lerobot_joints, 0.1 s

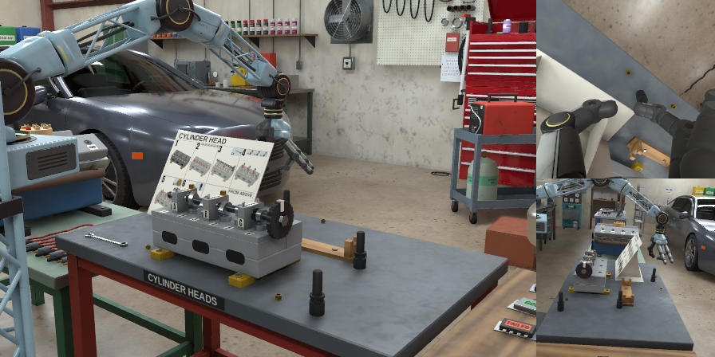R joints 17 63 -3 59 3 59 51, 888 -281 147, -1 1 -100, 32 -95 -1, 24, tips 0 -25 158, 30 125 157, 0 22 160, -30 123 159. Torso joints 609. Camera -809 -1011 524, 89 39 -21, 40 -92 0
{"j1.pos": 17.4, "j2.pos": 63.4, "j3.pos": -3.0, "j4.pos": 59.0, "j5.pos": 3.3, "j6.pos": 58.5, "j7.pos": 50.9, "grip.pos": 16, "thumb_x.pos": 0.0, "thumb_y.pos": -24.6, "thumb_z.pos": 158.2, "index_x.pos": 30.3, "index_y.pos": 124.7, "index_z.pos": 156.9, "middle_x.pos": 0.0, "middle_y.pos": 22.4, "middle_z.pos": 160.4, "ring_x.pos": -30.3, "ring_y.pos": 122.8, "ring_z.pos": 158.7, "t1.pos": 609.3}

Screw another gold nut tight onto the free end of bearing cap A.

{"j1.pos": 17.3, "j2.pos": 68.8, "j3.pos": -2.9, "j4.pos": 55.2, "j5.pos": 3.3, "j6.pos": 56.1, "j7.pos": 51.9, "grip.pos": 15, "thumb_x.pos": 0.0, "thumb_y.pos": -24.7, "thumb_z.pos": 158.1, "index_x.pos": 30.3, "index_y.pos": 123.8, "index_z.pos": 157.0, "middle_x.pos": 0.0, "middle_y.pos": 22.5, "middle_z.pos": 160.3, "ring_x.pos": -30.3, "ring_y.pos": 125.0, "ring_z.pos": 156.6, "t1.pos": 608.7}
